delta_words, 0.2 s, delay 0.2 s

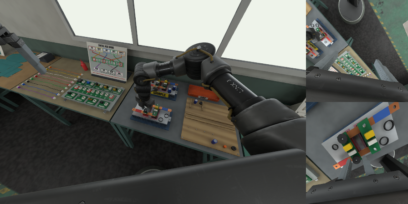R -48 581 390, 0 100 0, 82 0 -57, 32. L -366 172 227, 0 100 0, -94 0 -35, 110. Base. Camera 1534, 0 79 61, 100 0 0

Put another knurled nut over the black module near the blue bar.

R right 65 up 12 near 25 ccw 2 L right 0 B500500500
